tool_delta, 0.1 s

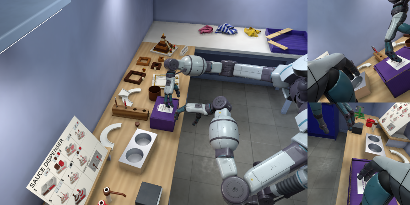R 137 1082 1260, 33 95 -1, -53 18 -83, 87, tips 21 7 153, 30 109 155, 4 119 156. L 185 1020 1008, -33 94 8, 91 34 -22, 90, tips 21 -3 153, 30 -113 155, 6 -113 154. Base. Camera 1234, -1 66 75, 100 1 0

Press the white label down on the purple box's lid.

R502464481495494509505t500496500i500504500m501496499 L500501499500500500499t500500500i500500500m500500500 B500500500
